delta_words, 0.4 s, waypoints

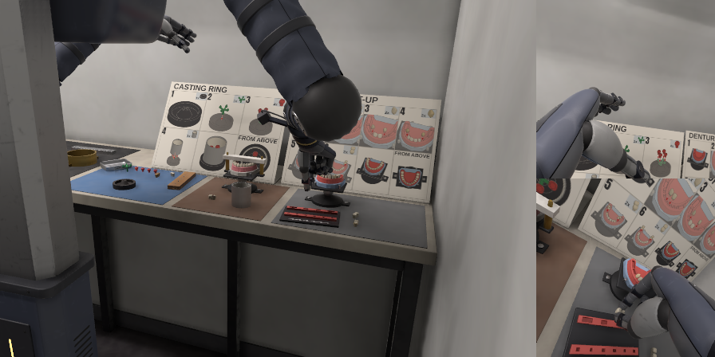R 113 337 999, 0 100 0, 50 0 86, 0, tips 15 37 124, 16 55 126, 7 45 64, -10 42 58, -22 41 52. L -221 15 1252, 81 55 18, 2 29 -96, 96, tips 15 12 123, 21 -106 124, 4 -106 125, -13 -107 122, -28 -104 102. Base. Camera 410, 1 31 95, 100 -3 0

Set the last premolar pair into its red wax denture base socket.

R right 11 up 29 away 22 cw 25t501506498i502492497m500500500r501500501l500500500 L right 0 B500500500
